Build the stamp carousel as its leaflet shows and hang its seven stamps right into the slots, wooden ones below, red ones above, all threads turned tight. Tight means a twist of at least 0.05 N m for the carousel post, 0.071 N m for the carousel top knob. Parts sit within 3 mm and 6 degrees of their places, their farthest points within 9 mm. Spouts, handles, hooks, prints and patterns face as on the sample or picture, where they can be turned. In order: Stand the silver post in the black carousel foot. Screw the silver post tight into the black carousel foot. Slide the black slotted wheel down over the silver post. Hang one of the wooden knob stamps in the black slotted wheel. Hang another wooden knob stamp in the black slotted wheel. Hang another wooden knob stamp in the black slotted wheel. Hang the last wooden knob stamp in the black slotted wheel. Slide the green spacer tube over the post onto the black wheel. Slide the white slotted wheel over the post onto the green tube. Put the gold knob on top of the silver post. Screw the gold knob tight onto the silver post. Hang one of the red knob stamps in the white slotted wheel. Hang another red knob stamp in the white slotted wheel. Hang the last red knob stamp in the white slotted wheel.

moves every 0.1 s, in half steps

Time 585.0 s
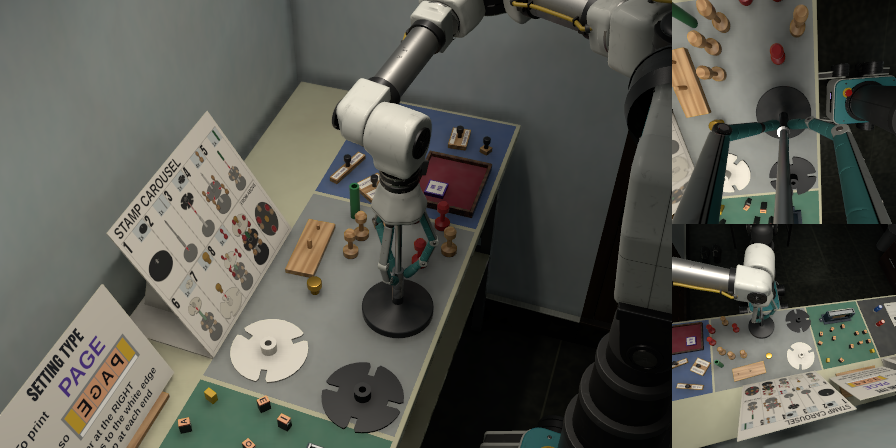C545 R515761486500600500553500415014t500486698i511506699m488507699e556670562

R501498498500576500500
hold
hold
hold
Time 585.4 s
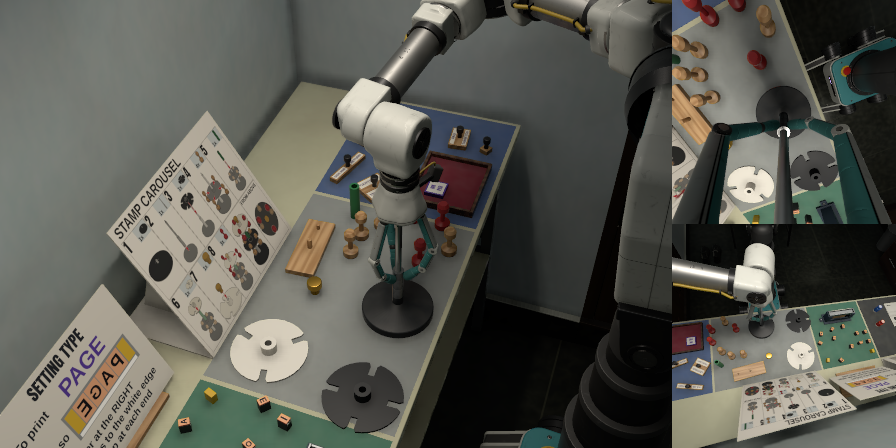C545 R515761486500600500523500403014t500486698i511506699m488507699e557671562

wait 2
Rt500506498i490497496m510494496
Rt500502499i496499499m504498499
Rt500499500i501500500m499500500
R499498496500494500500t500499500i501501500m499501500
R500498498500472500500t500498500i502501500m499501500
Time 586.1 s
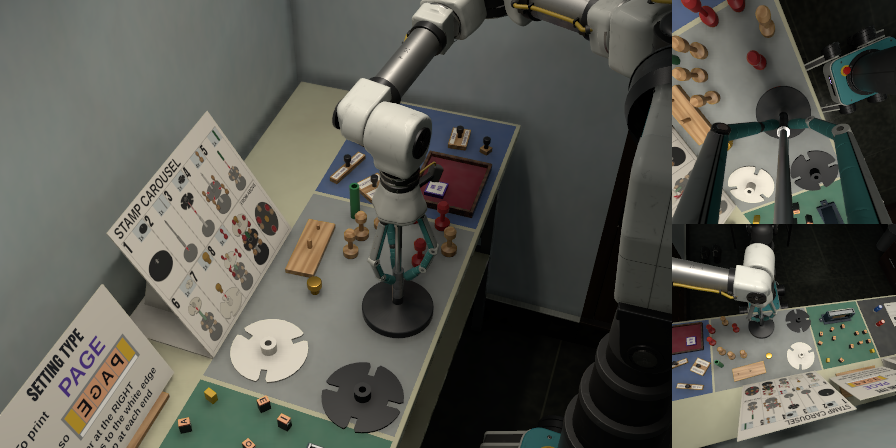C545 R515761486500600500523500403018t500485699i513507699m486508699e557671562

R500498498500444500500m499501500
R501498498500408500500e498484500
R501498498500378500500i502501500m498501500
R501498496500360502500t500499501i502502500
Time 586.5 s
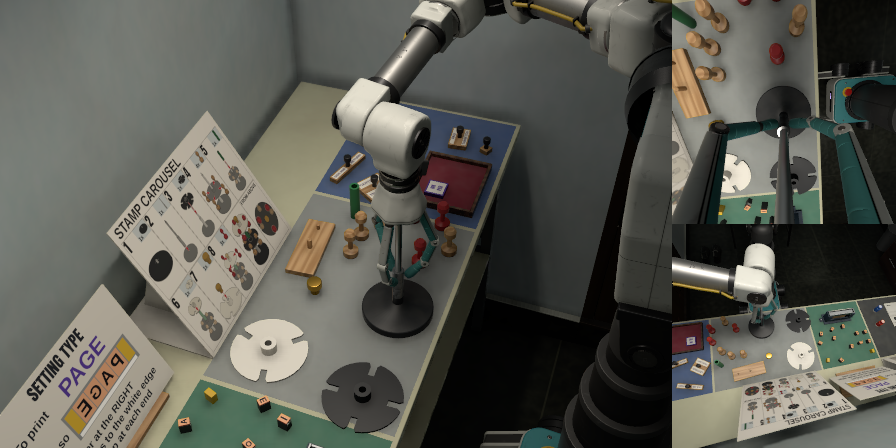C545 R515761486501600500560499420021t500483699i514508699m485509699e556669562

R501498498500352500500
R501498498500348500500e496478501
R500498498500346500500t500499500
R501498498500346500500
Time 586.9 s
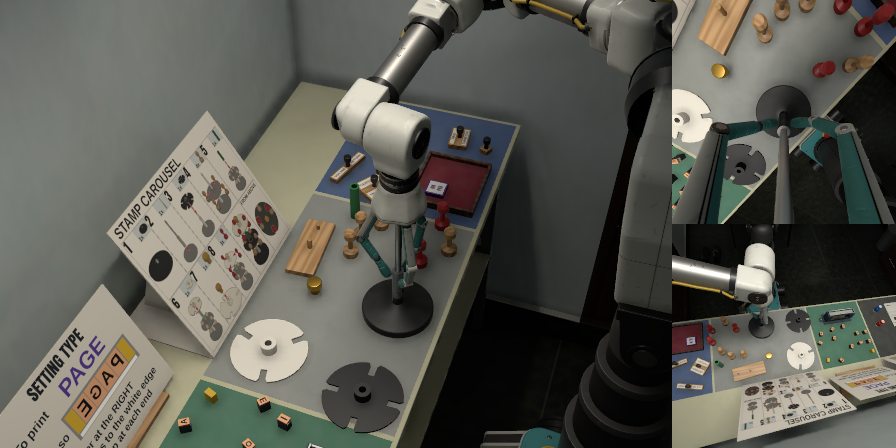C545 R515761486501600500597499478024t500482700i516509699m484509699e555666561

R500498498500346500500
R501498498500346500500e498480500
R501498498498346500500
R501498498498346500500
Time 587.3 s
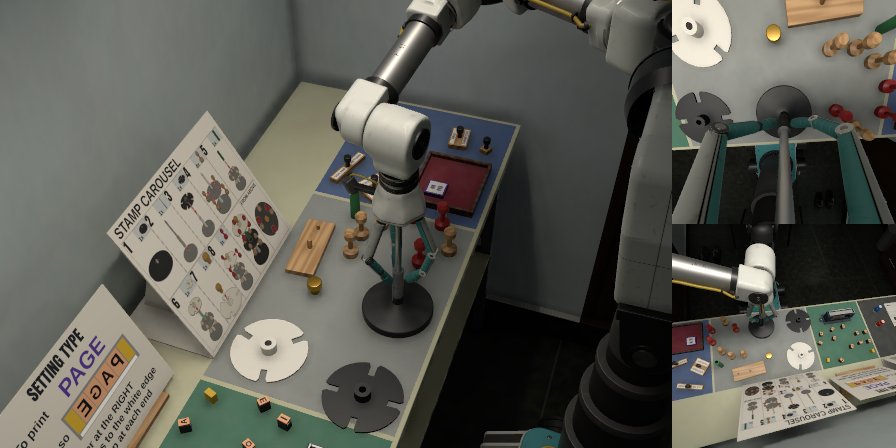C545 R515761486501600500576499565024t500481699i516509699m484509699e554663561

R501498498500346500500
R501498498500346500500e498482500
R500498498500346500500
R500498498500346500500
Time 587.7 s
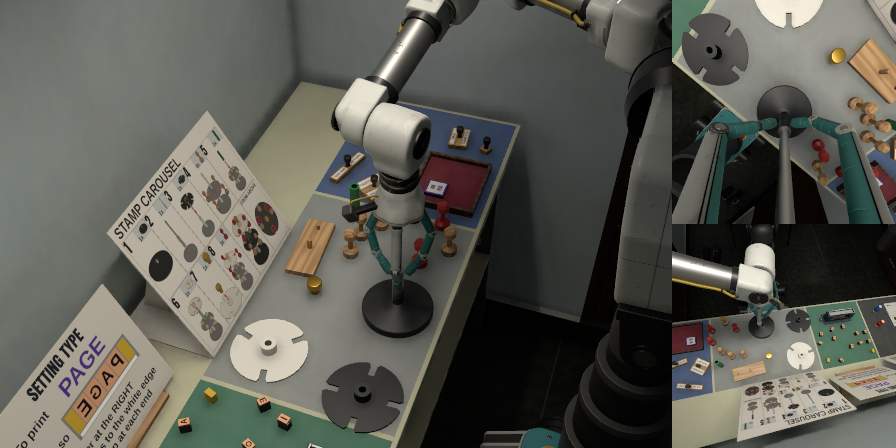C545 R515761486501600500503500600024t500481699i516509699m484509699e553661560

R501498498500346500500
R501498498498344500500e500484498
R501498498498344500500
R501498498500346500500
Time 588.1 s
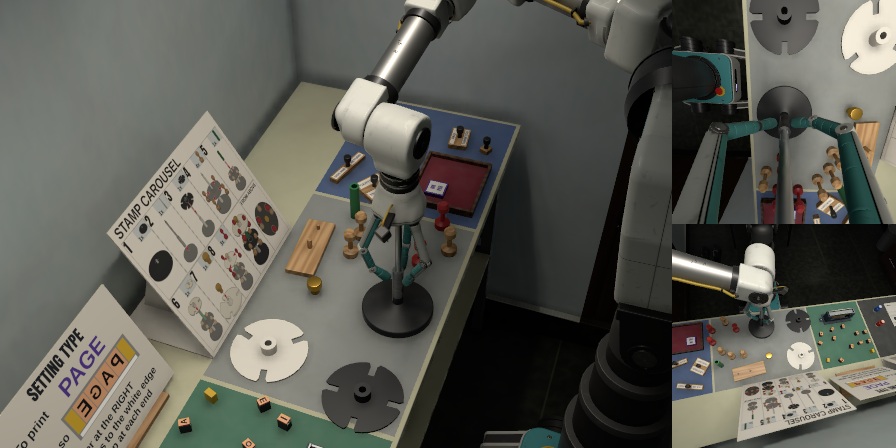C545 R515761486500600500428500569024t500481699i516509699m484509699e552658560

R501498498500346500500
R501498498500346500500
R500498498500348500500e497486497
R500498498500364500500
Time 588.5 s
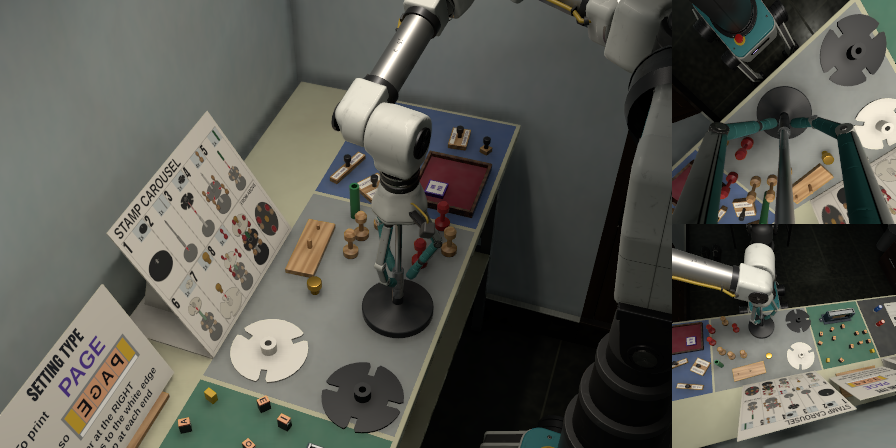C545 R515761486500600500400500494024t500481699i516509699m484509699e552657560

R500496498500388500500
R501498498500426500500
R501498498500458500500
hold
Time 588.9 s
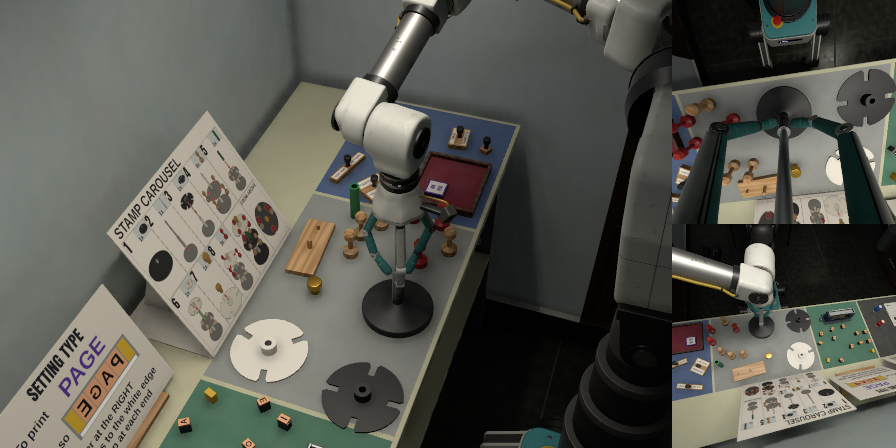C545 R515761486500600500415500448024t500481699i516509699m484509699e551655559

hold
hold
hold
R501498498500502500500t500503500i499499500m502499500
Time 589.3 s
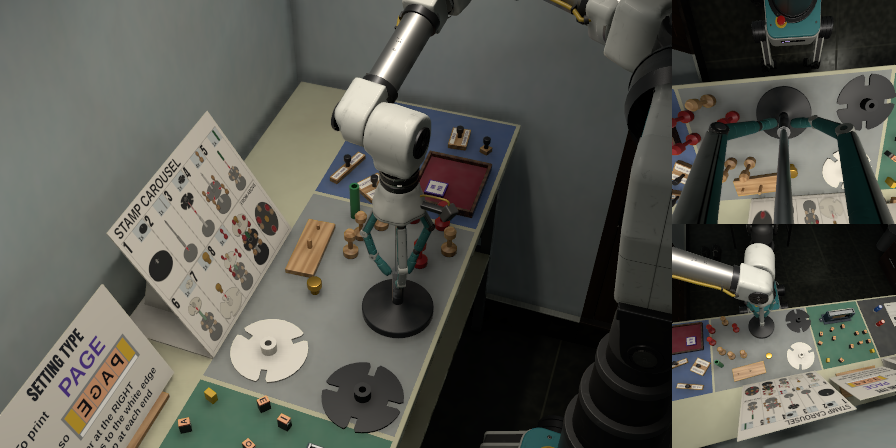C545 R515761486500600500416500445024t500481699i516509699m484509699e551655559

R501498498500506500500t500505500i497498500m504498500
R501498498500528500500t500505500m504498500
R501498498500556500500i497498500m503498500
R501498498500594500500t500503499i498499499m503498499e505506503
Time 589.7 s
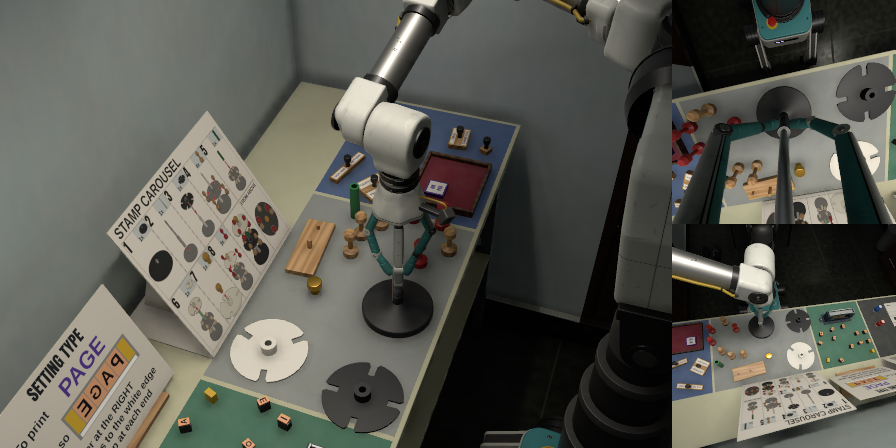C545 R515761486500600500408500461017t500486700i513507699m487508700e552656559

R501498498502622500500m503497498
R501498498502640500500t500502499
R500498498502648500500
R500498498500652500500e510512508
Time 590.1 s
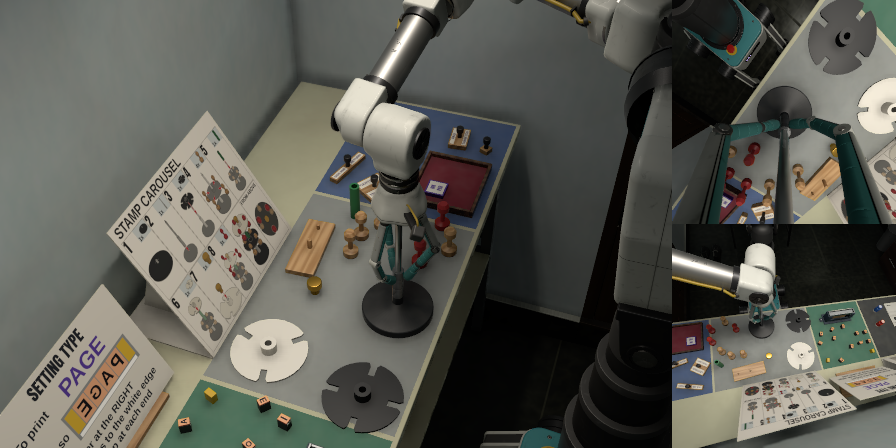C545 R515761486501600500405501532017t500486699i513507699m487508699e552657560

R501498498500654500500
R501498498500654500500
R501498498500654500500
R501498498502654500500
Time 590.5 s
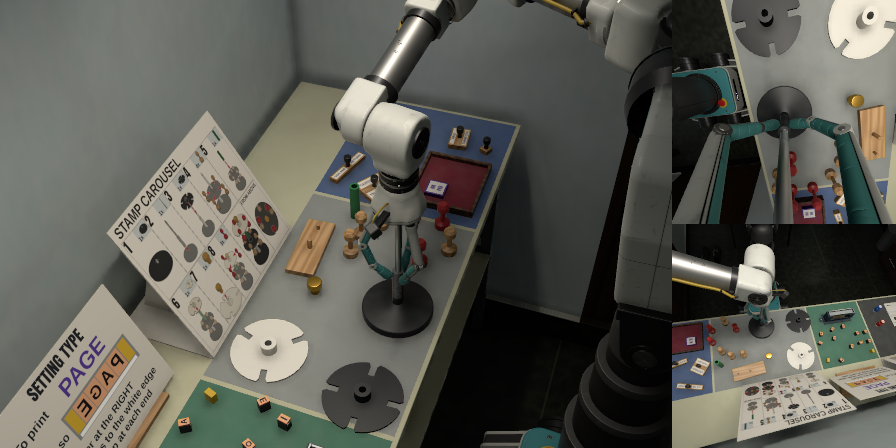C545 R515761486501600499460501592017t500486699i513507699m487508699e553660560

R501498498502654500500e507514504
R501498498502654500500
R501498498502654501500
R501498498502654500500e507516504
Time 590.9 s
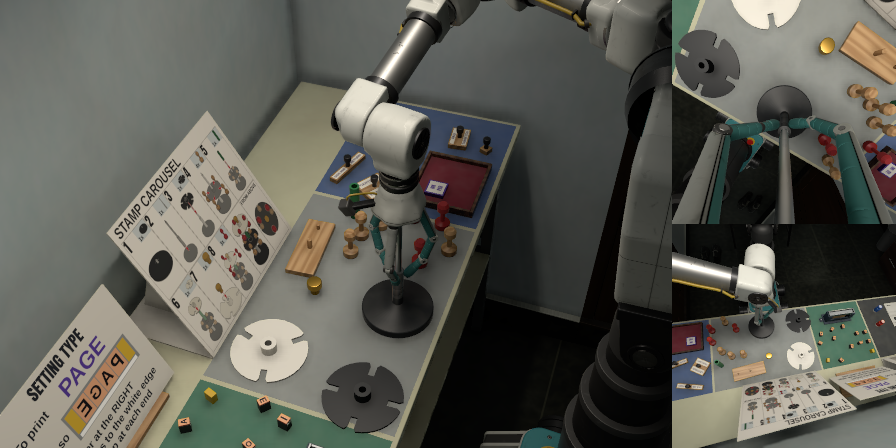C545 R515761486501600500531500595017t500486699i514507699m488507699e554662561

R501498498500654500500i497500499m502499500
R500498498500656500500
R501498498500656500500e510516506
R501498498502654500500
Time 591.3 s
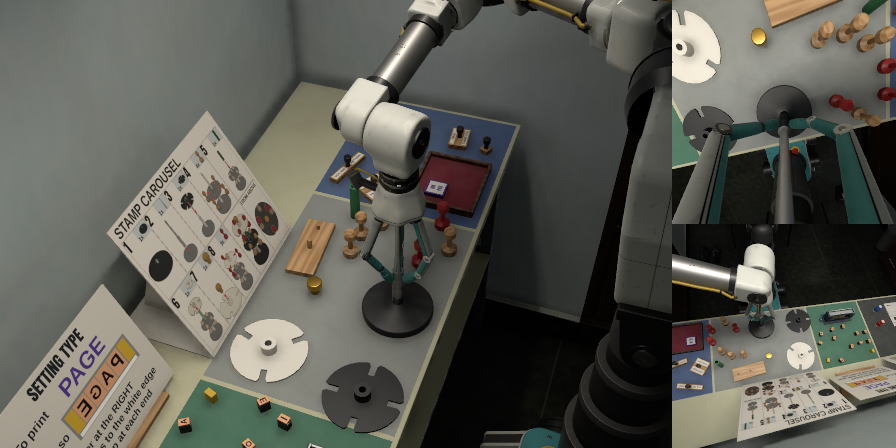C545 R515761486501600499595500531017t500486699i513508699m488507699e555665561

R501498498502654500500
R501498498502654500500
R501498498502654500500e509518504
R501498498502654500500i498498500
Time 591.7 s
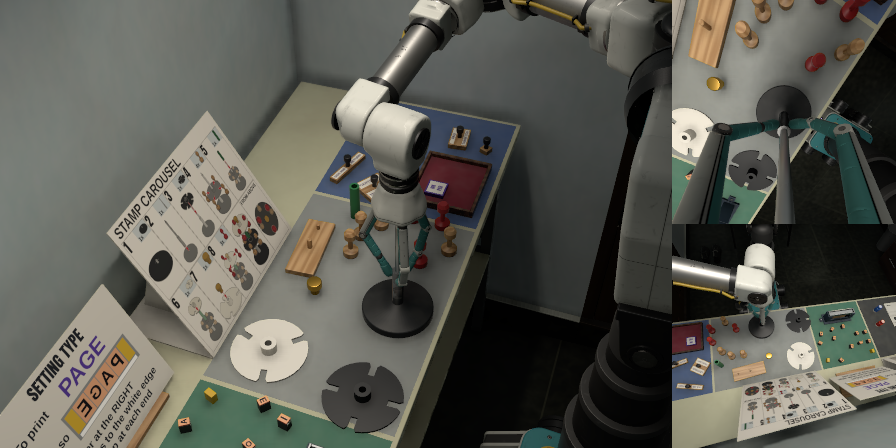C545 R515761486501600500587499451017t500485699i513508698m488507699e555668561

R501498498500652500500
R501498498500636500500
R501498498500614500500e509514504
R501498498500576500500
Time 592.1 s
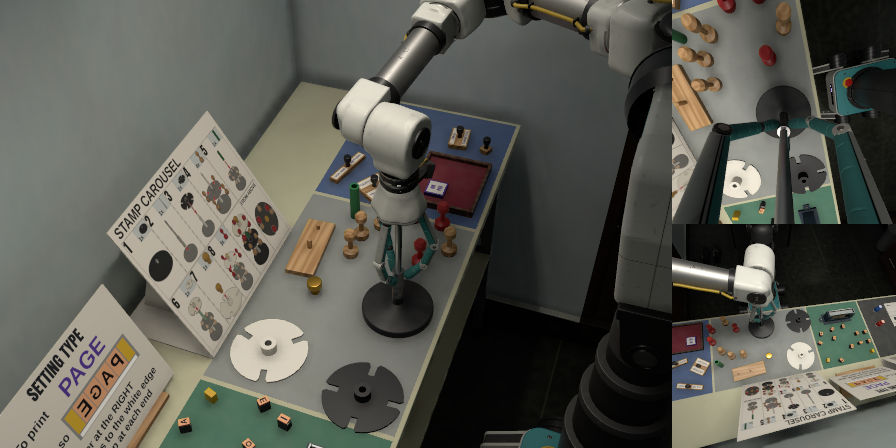C545 R515761486501600500540499408016t500485699i513506699m488509699e556671562

Ri498501499m500496499
hold
hold
hold
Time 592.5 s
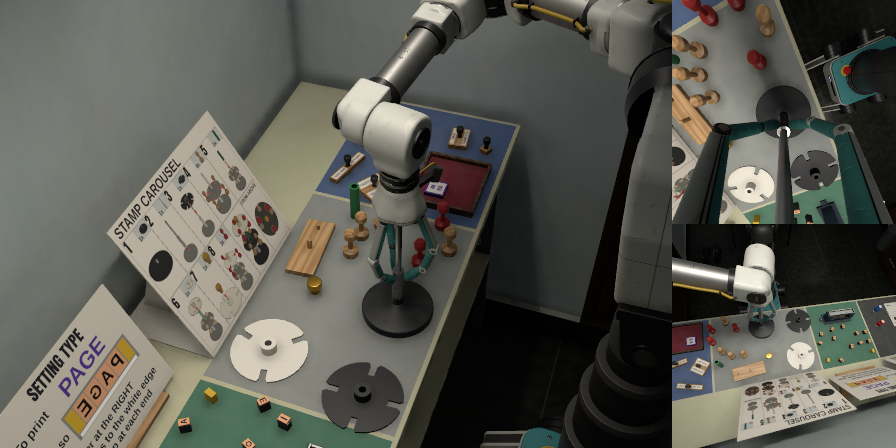C545 R515761486500600499523499403017t500485699i513507698m487507699e557671562

hold
Ri499499500m502499499
R501498498502494500500t500501500i499500500m501500500
R501498498502472500500t500499500i501500500m499500500
R501498498500444500500t500498500i501501500m499501500
R501498498500408500500t500498500i502501500m498501500
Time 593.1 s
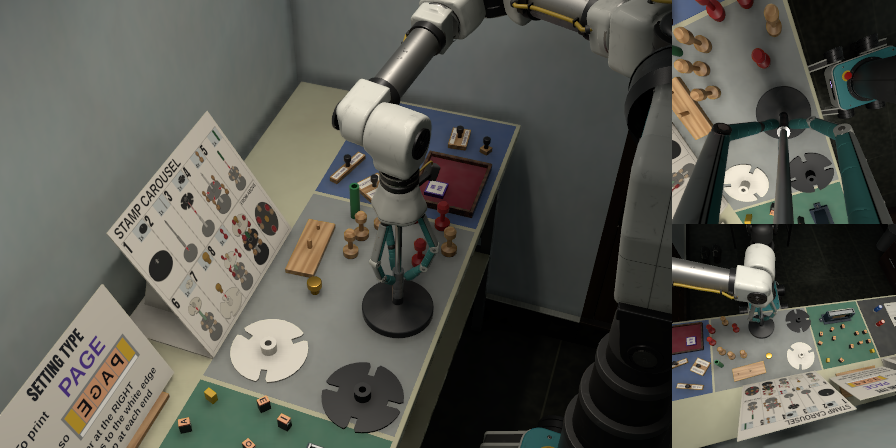C545 R515761486501600500534500406019t500484699i513508699m486507699e556671562

R500498498500378500500i501501500e499482502
R499498496500360500500t500498500m499501500
R499498496500352500500i501501500
R501498498500348500500i501501501e499480502
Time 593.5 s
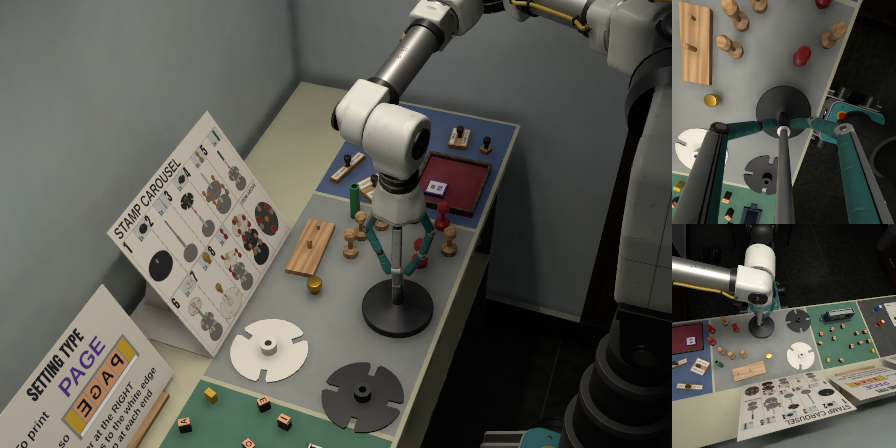C545 R515761486501600500581499441022t500482699i514509699m484508699e555668561

R501498498498346500500i501501501
R501498498500346500500
R501498498500346500500i501500500e498480500
R501498498500346500500
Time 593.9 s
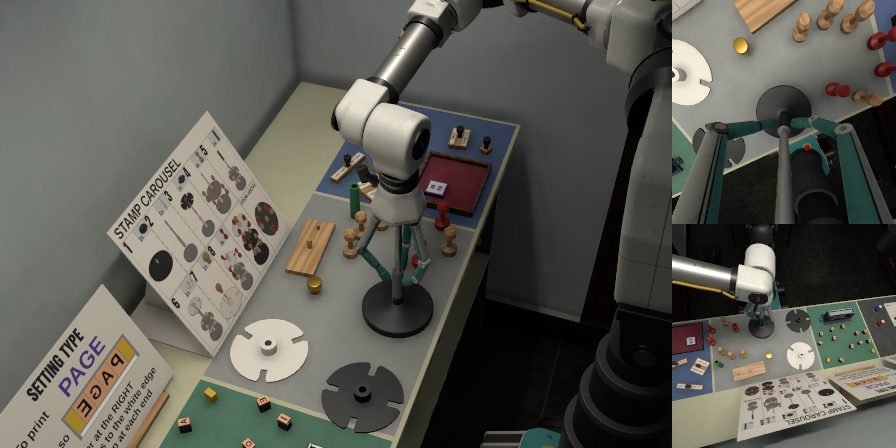C545 R515761486501600500596499529024t500481699i516510700m484509699e554665561

R501498498500346500500m499501500
R500498498498346500500e500482502
R500498498498346500500
R501498498498346500500
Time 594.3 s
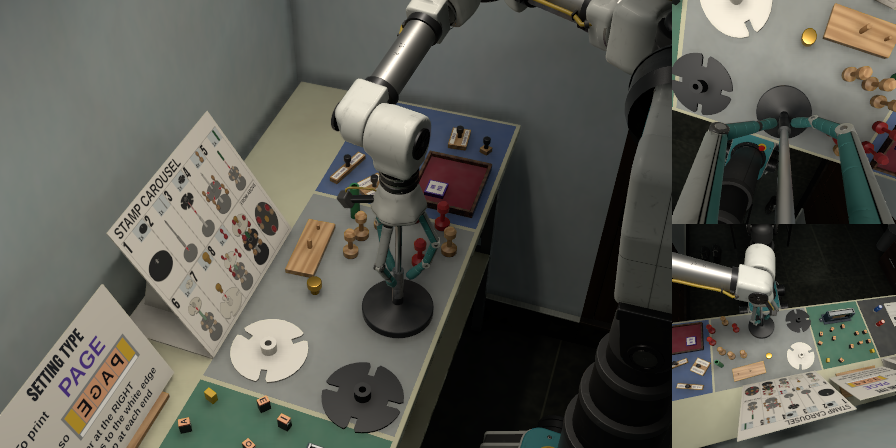C545 R515761486501600500543500590025t500481699i516510700m483509699e553662561

R501498498500346500500
R501498498500346500500e498482499
R501498498500346500500
R500498498500346500500
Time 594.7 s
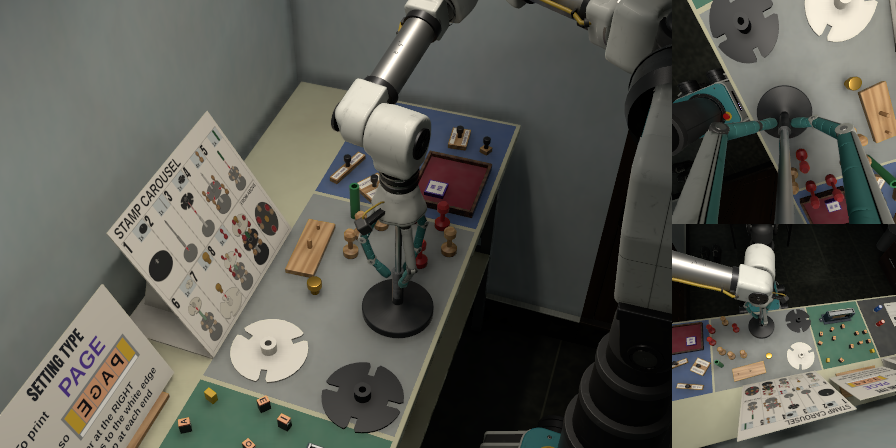C545 R515761486501600500472500596025t500481699i516510700m483509699e553660560

R501498498500346500500
R501498498500346500500e498484499
R501498498500344500500
R501498498500344500500
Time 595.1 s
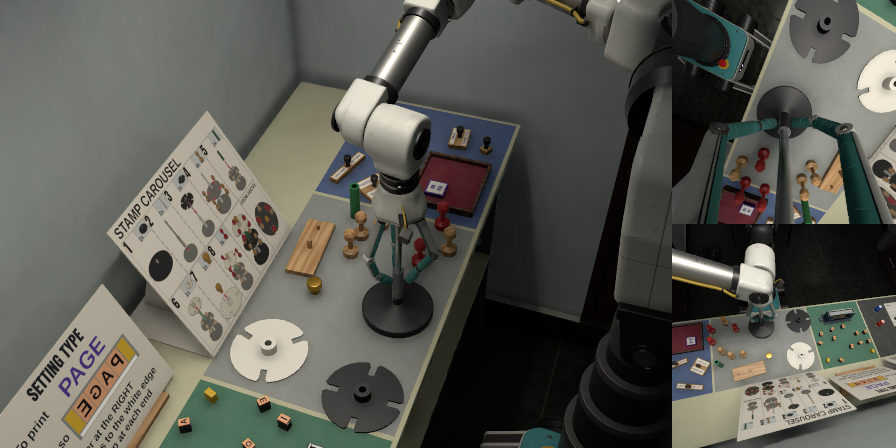C545 R515761486500600500406500535025t500481699i516510700m483509699e552657559

R501498498500348500500
R500498498500364500500
R500498498500388500500e500490500
R500498498500426500500
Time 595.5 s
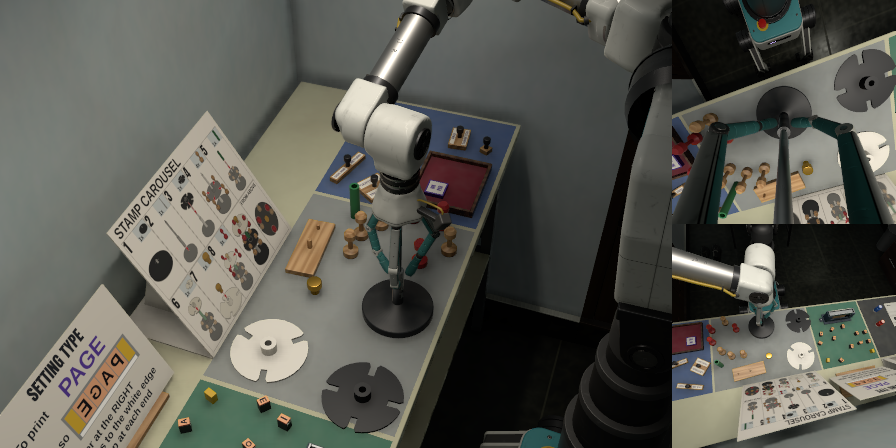C545 R515761486500600500408500461025t500481699i516510700m483509699e551656559

R501498498500458500500
R501498498
hold
hold
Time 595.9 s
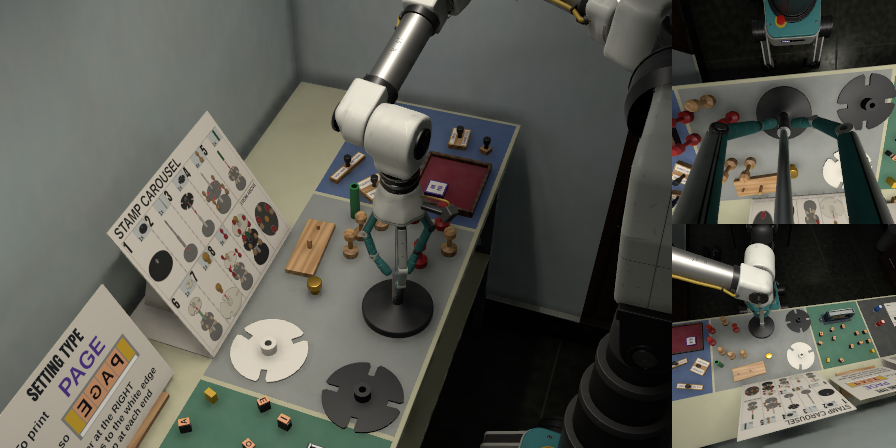C545 R515761486500600500416500445025t500481699i516510700m483509699e551655559

hold
R500498498500502500500t500503500i498499500m502499500
R501498498500506500500t500505500i496497500m504498500
R501498498500528500500t500505500i496497500
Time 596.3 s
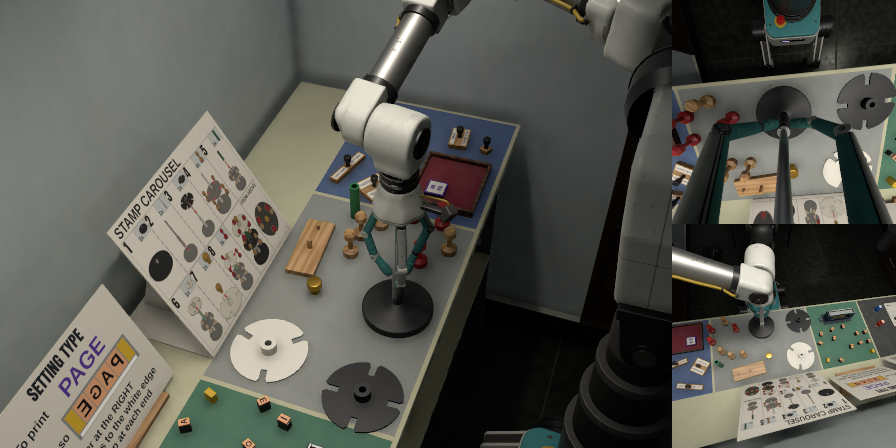C545 R515761486500600500415500447018t500485700i514508700m486508699e551655559

R501498498500556500500i497498500m504498500
R501498498500594500500t500502499i497499499m503498499
R501498498500622500500e507512504
R501498498500640500500m502498499
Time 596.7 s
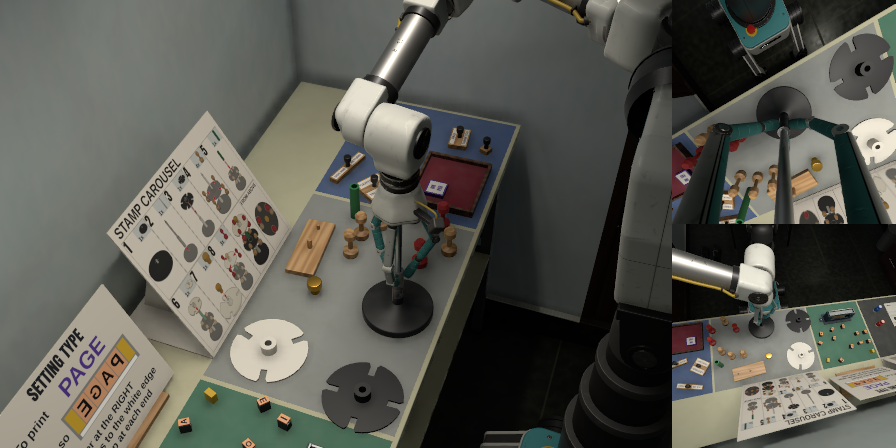C545 R515761486500600500400500493017t500486699i513507699m487509699e552656559

R501498498502648500500m501497499
R501498498502652500500e505512505
R500498498500654500500
R500498498500654500500
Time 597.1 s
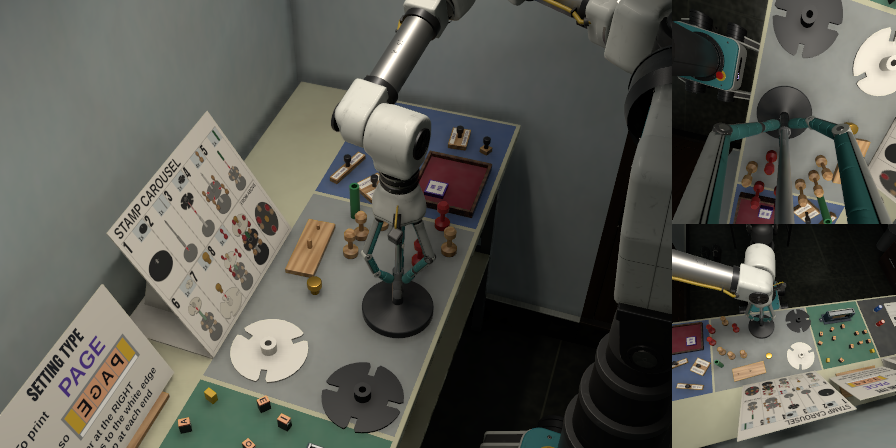C545 R515761486500600500426500568017t500486699i513507699m487508699e552658560

R501498498500654500500e510514506
R501498498500654500500
R501500498502654500500i496500499
R501500498502656500500m502499499e508514506
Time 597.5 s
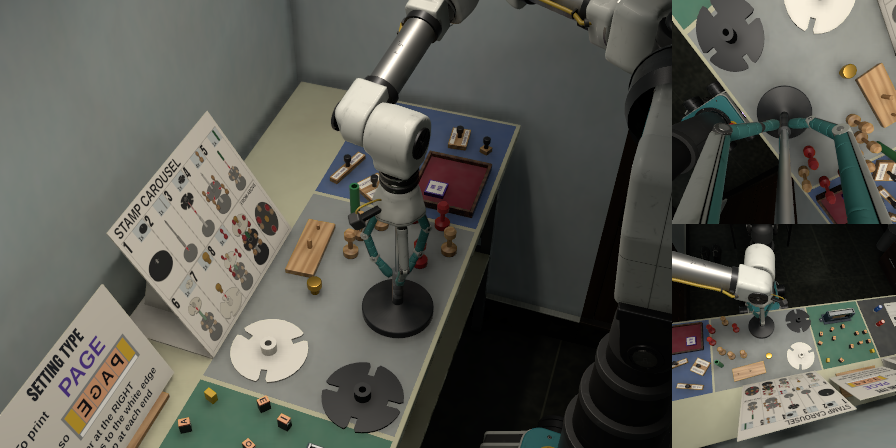C545 R515761486501600500500500600017t500486699i513507699m487507699e553661560

R501500498502656500500
R501498498500654500500
R501498498500654500500
R501498498500654500500e509516504
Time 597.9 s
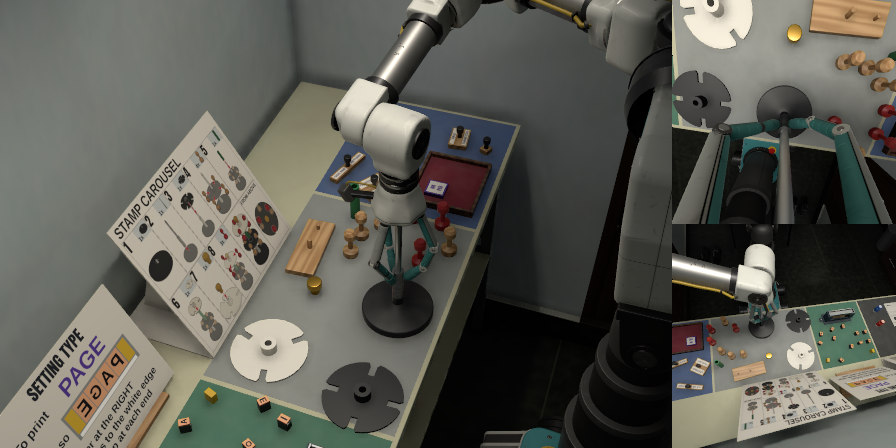C545 R515762486501600500567500574017t500486699i513507699m487508699e554663561

R501498498502654500500m501498500
R501498498502654500500
R501498498502654500500
R501498498500654500500e509516504
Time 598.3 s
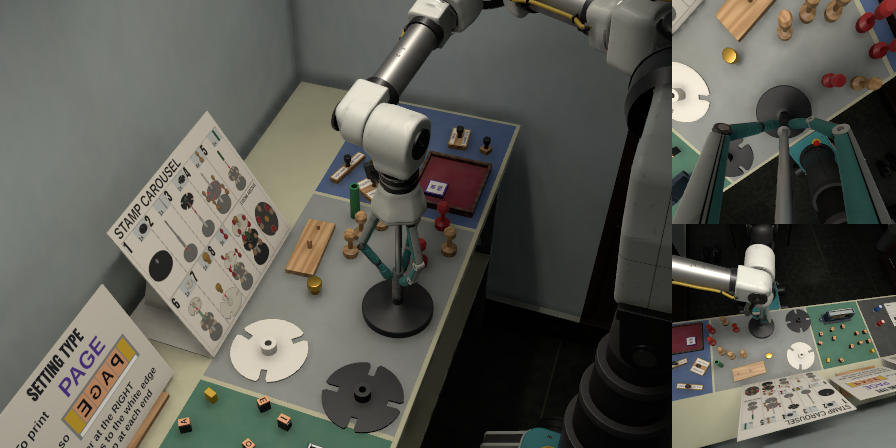C545 R515762486501600500600499491017t500485699i513507699m487507699e555666561

R501498498500656500500
R501498498502656500500
R501498498502652500500
R501498498502636500500
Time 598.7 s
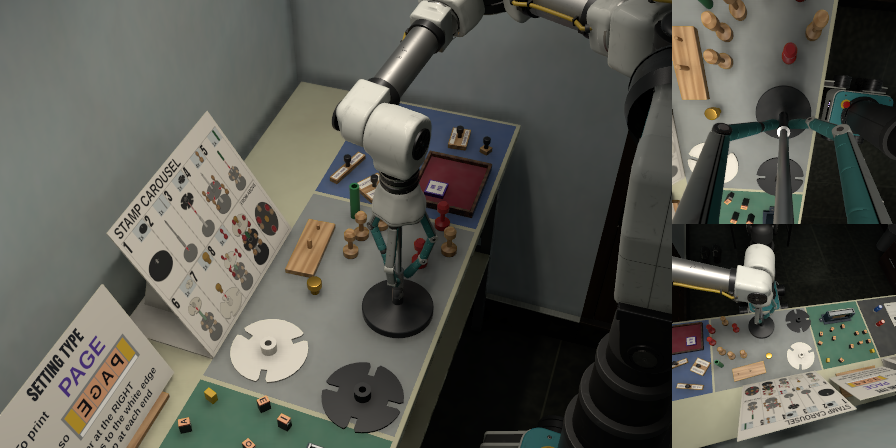C545 R515762486501600500568500427017t500485699i512507699m487507699e556669562

R501498498500612500500i499499499m501499499
R501498498500576500500
Re505502503
hold
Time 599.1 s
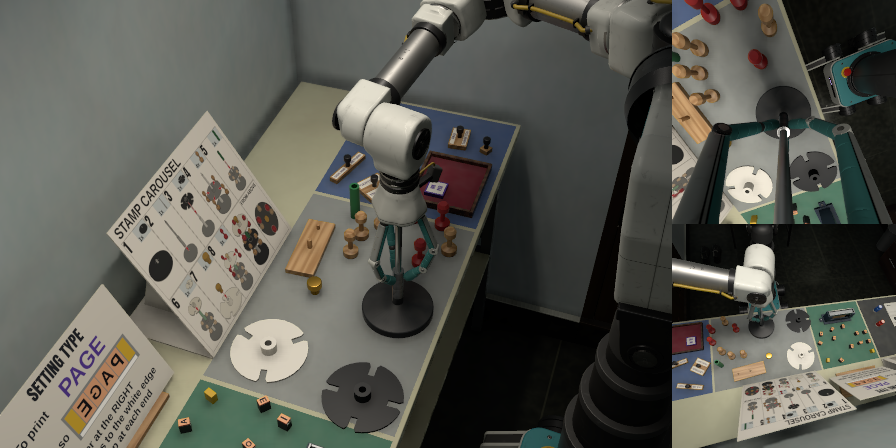C545 R515762486501600500524500403017t500485699i513507699m487508699e557672562

hold
hold
hold
hold
R500498498500494500500t500501500i499500500m500499500
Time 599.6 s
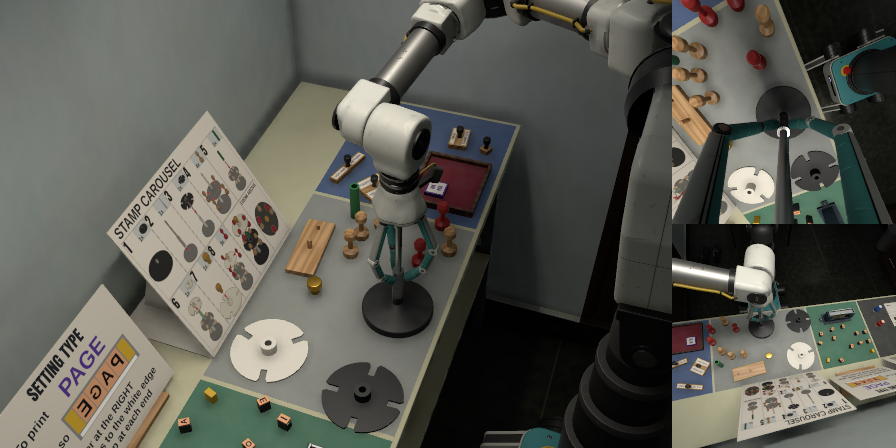C545 R515762486501600500523500403017t500485699i513507699m487508699e556671562

R500498498500472500500t500499500i501500500m499500500
R501498498500444500500t500498500i501501500m499501500
R501498498500408500500t500498500i502501500m498501500
R501498498500378502500t500498500m499501500e498482500
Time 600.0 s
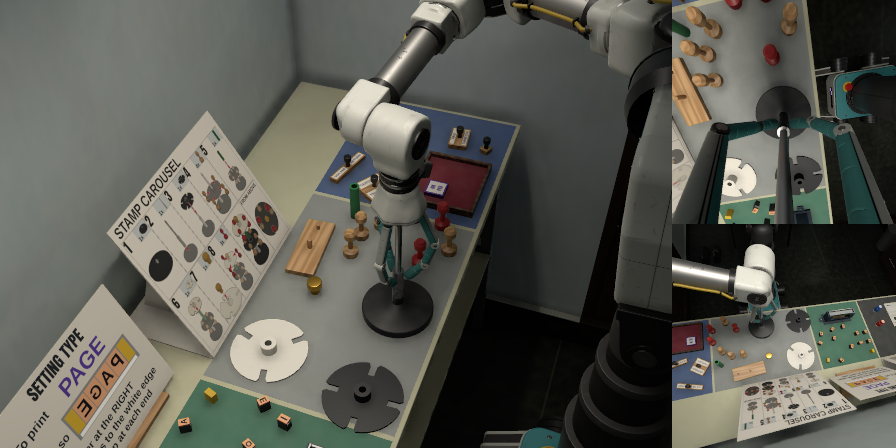C545 R515762486501600500545499411020t500483699i514508699m486508699e556670562

R501498498500360502500i502501500
R501498498500350500500t500499500m499500500
R500498498500348500500i501501500
R500498498500346500500e495480497
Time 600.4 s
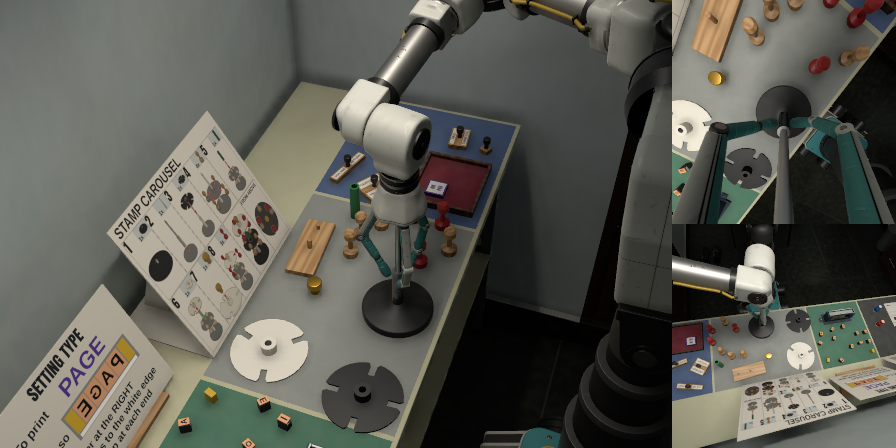C545 R515762486500600500598500478024t500482699i516509699m484509699e555667561

R501498498500346500500
R501498498500346500500
R501498498500346500500e498480500
R501498498500346500500
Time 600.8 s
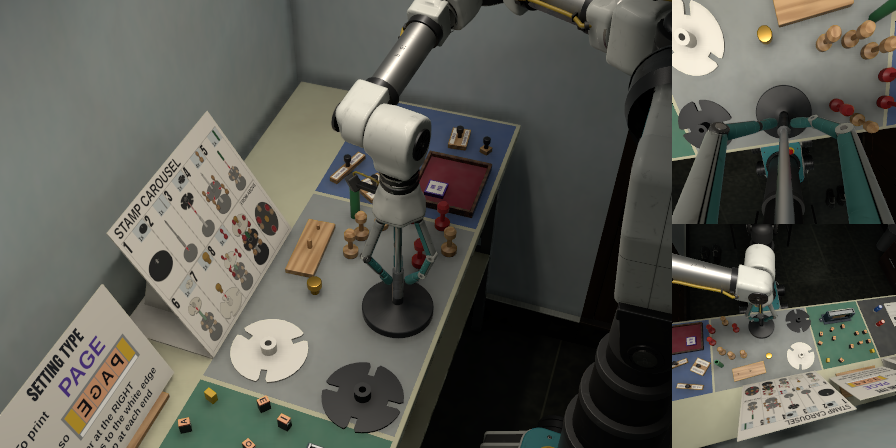C545 R515762486501600500588499548024t500482699i516509699m484509699e554664561

R500498498500346500500
R501498498500346500500
R501498498498346500500e500482500
R501498498498346500500m500501501
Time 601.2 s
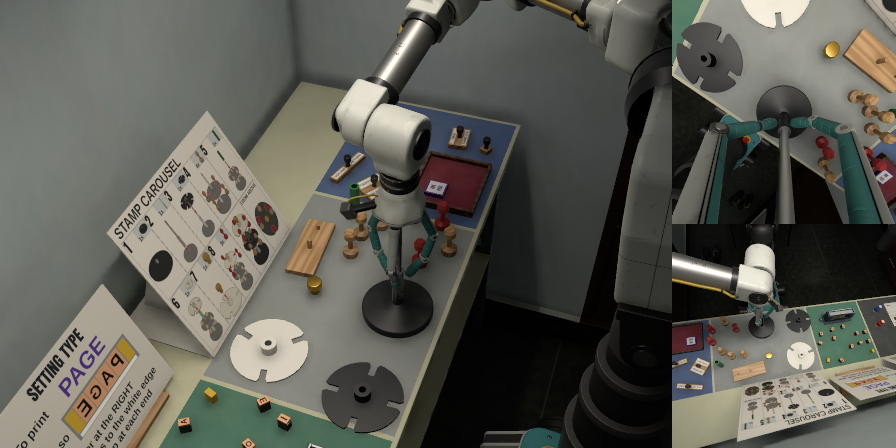C545 R515762486500600500513500599024t500482699i516509699m484509699e553662560

R501498498500346500500
R501498496500346500500
R500498498500346500500e498484499
R500498498500346500500
